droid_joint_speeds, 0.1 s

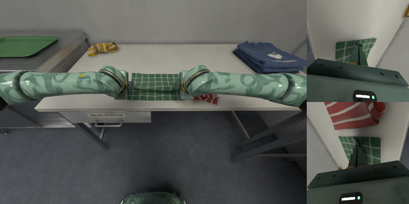R joints 101 38 -91 119 70 -98 24, 606 -133 851, 69 1 -73, -73 0 -69, 2. L joints 103 37 -93 119 71 -98 26, 606 127 852, 69 0 -72, 72 0 69, 2. Torso joints 168. Base. Head 0 50. Camera 225 0 1194, 64 0 -77, 0 -100 0

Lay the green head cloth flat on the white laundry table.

[-0.06, 0.01, -0.03, 0.05, -0.07, -0.01, 0.05, 0.97, -0.06, 0.00, -0.04, 0.05, -0.08, -0.02, 0.07, 0.97, 0.000, 0.000, 0.000, 0.00, 0.00, 0.00]
